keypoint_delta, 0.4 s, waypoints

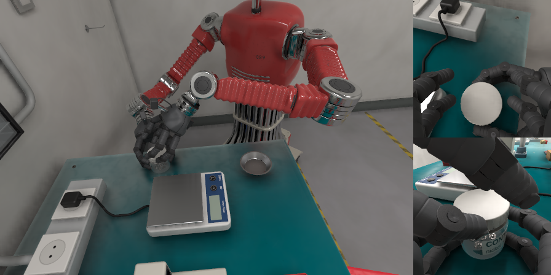R -182 497 458, 38 26 -89, -92 0 -40, 50, tips 19 -33 146, 18 33 146, -18 34 146, -18 -33 146. L -188 436 452, -70 67 -24, -32 0 95, 68, tips 18 42 147, 18 -42 147, -18 -41 147, -18 42 147. Camera 525, -5 67 74, 100 7 0

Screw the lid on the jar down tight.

R500501500487500494514500505t500524492i502466488m502464487r502534488 L480500530506500415580500451t500500500i500500500m500500500r500500500
